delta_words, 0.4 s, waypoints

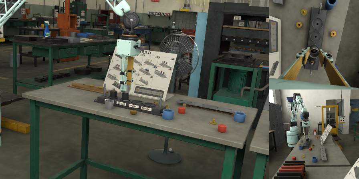R -17 369 1643, 0 100 0, -44 0 -90, 42. Base. Camera 481, 2 23 97, 100 -8 0

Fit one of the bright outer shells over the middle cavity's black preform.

R right 1 down 9 away 1 close 8
